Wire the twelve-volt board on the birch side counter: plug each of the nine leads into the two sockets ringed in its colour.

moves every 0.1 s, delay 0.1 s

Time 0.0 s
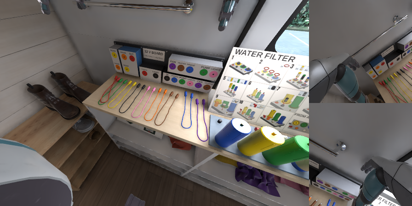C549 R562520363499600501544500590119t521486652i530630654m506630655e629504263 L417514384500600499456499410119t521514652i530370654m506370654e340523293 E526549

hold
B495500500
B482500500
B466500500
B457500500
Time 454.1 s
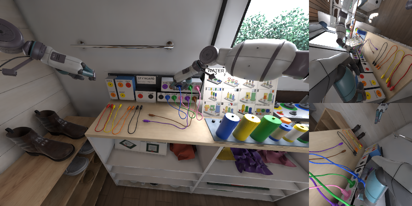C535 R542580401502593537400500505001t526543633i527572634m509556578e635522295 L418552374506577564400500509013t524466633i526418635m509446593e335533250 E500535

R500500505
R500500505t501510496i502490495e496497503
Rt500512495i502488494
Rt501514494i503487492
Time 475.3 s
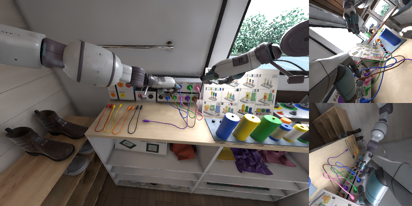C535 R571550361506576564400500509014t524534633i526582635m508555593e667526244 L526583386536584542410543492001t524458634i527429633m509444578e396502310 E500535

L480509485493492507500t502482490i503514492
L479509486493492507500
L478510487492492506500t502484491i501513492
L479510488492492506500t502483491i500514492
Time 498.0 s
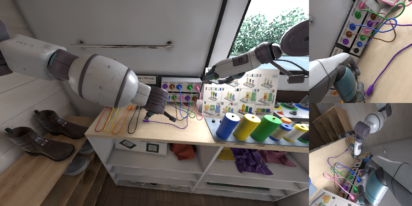C535 R571550361506576564400500509014t524534633i526582635m508555593e667525244 L491603364457588520472508404013t525466633i526418635m509446593e403506315 E500535

L494508494496490502500
L496506495497492501500
L496505496497493501500
L496504496497494501500e505500502
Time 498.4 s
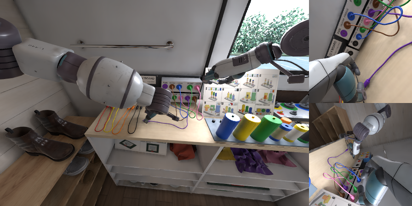C535 R571550361506576564400500509014t524534633i526582635m508555593e667525244 L489606361453588509485502401013t525466633i526418635m509446593e406508317 E500535

hold
L500501499
hold
hold
hold
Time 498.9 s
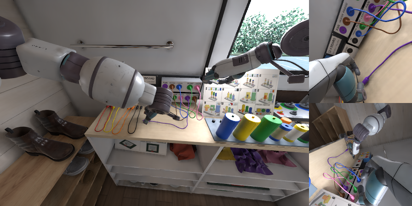C535 R571550361506576564400500509014t524534633i526582635m508555593e667525244 L488607360452587505489500401013t525466633i526418635m509446593e407508317 E500535

L500502500500500497500
L499504500499500493500
L498507500499500488500
L497510500499500485500
L497511500498500485500e468515489
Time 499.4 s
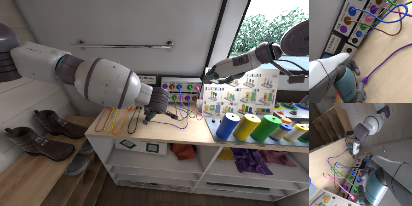C535 R571550361506576564400500509014t524534633i526582635m508555593e667525244 L488608360460591504489500401013t525466633i526418635m509446593e402511316 E500535

L498511500498500486500e474515490
L500510501499500489500e479512492
L500511500500500492500
L499512500500500495500
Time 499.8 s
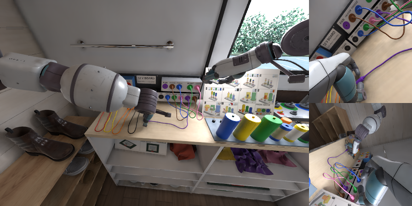C535 R571550361506576564400500509014t524534633i526582635m508555593e667525244 L488614360479598502490500401013t525466633i526418635m509446593e390518312 E500535

L499510500500500497500
L500508500499500498500i499499502
Lt499499501i499500502
Lt500496501i500503502
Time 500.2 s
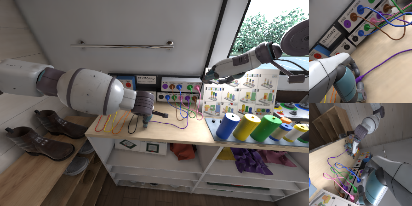C535 R571549361506576564400500509014t524534633i526582635m508555593e667526244 L489615361483599503490501401013t524466632i526419633m509446593e388520311 E500535

hold
Li500503502
Lt500498501i500503502
Li500503502
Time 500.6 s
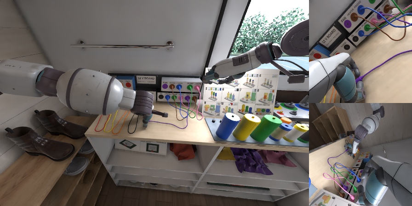C535 R571550361506576564400500509014t524534633i526582635m508555593e667525244 L489615361484599503490501401008t524462633i526421634m509446593e388520311 E500535

L499508498t500498500i500503501
Lt500497500i500504501
hold
Lt500497501
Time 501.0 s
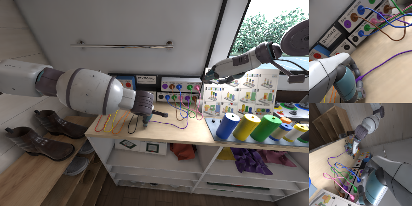C535 R571550361506576564400500509014t524534633i526582635m508555593e667525244 L489615361484599503490501401004t524460633i527425634m509446593e388520311 E500535

Li500503502
Lt500502501i499498502
Lt501501500i500500501m500500499
Lt501498499i500501500m500500496
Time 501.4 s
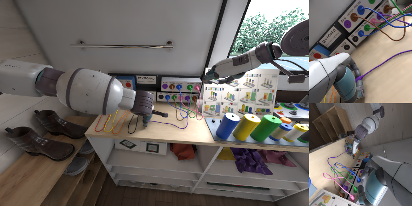C535 R571549361506576564400500509014t524534633i526582635m508555593e667525244 L489615361484599502490501401002t524458633i527426634m509446593e388520311 E500535

L499507499t501497499i500503500
Lm500500496
Lt501497499m500500496
Li500503500m500500496
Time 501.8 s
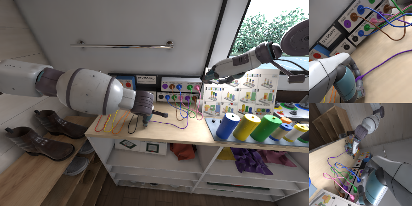C535 R571550361506576564400500509014t524534633i526582635m508555593e667525244 L489615361484599502490501401001t524458632i527426633m509446588e388520311 E500535

Lm500500496
L499507499499500502500t500497499m500500496
L500506499500500508500m500500496
L500506498501500515500
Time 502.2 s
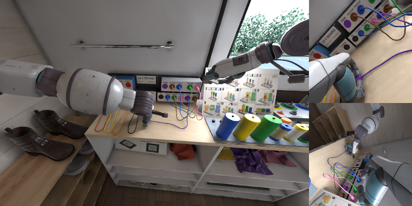C535 R571549361506576564400500509014t524534633i526582635m508555593e667525244 L489615361483598503490501401001t524457632i527427633m509446583e390520312 E500535

L501506498501500519500m500499497e539485517
L500506499501500520500
L500506499501500520500
L499506499501500520500
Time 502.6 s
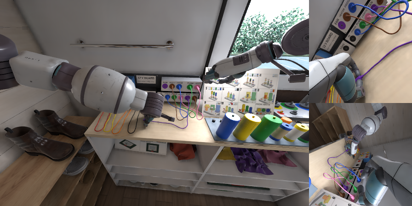C535 R571549361506576564400500509014t524534633i526582635m508555593e667525244 L488614361463593505490501401001t524457631i527427632m509445580e401515317 E500535

L499506499501500520500
L499506499501499520500e545492512
L499506499501499520500
L498506499501500519500
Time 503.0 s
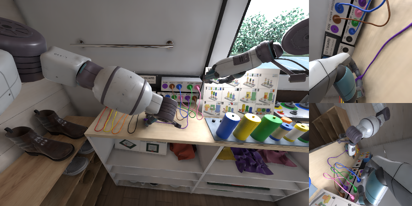C535 R571550361506576564400500509014t524534633i526582635m508555593e667525244 L488614361438578507490501401001t524458632i527427632m509445580e422511322 E500535

L498506499500500513500
hold
hold
hold
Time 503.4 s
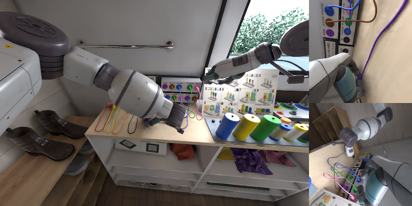C535 R571550361506576564400500509014t524534633i526582635m508555593e667526244 L488614361428569508490501401001t524458632i527427632m509445580e428511324 E500535

hold
L497500500t501495498i500505500
L497494499t502489496i502510498m500500501
L497485499500503500500t503484493i503514494
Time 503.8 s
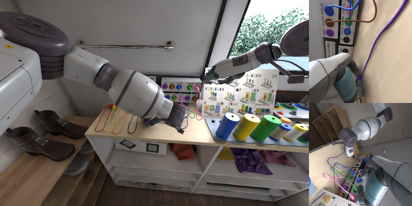C535 R571550361506576564400500509014t524534633i526582635m508555593e667526244 L488614360428569508490501401001t524458632i527427633m509445580e428511324 E500535

L499477499502506499500t502487494i502511494m500499499e489479492
L499472498503511497500t502490496i501509496m500499497
L499471497504515496500t501493497i500507497m500499498
L499472498504517495500t502492497i501508497
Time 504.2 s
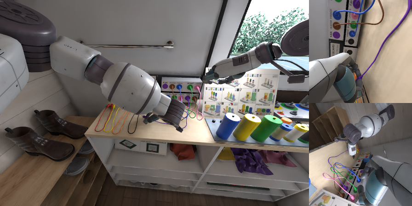C535 R571550361506576564400500509014t524534633i526582635m508555593e667525244 L487604360431570518479504402001t524457632i528428634m509444578e420502319 E500535

L500474500503518494500t502490496i501510495e459489483
L502478503503518494500t502488495i502512494e454502485
L504481506503518493500t502486493i502513493
L507485509503518493500t503484492i503515492e467496484
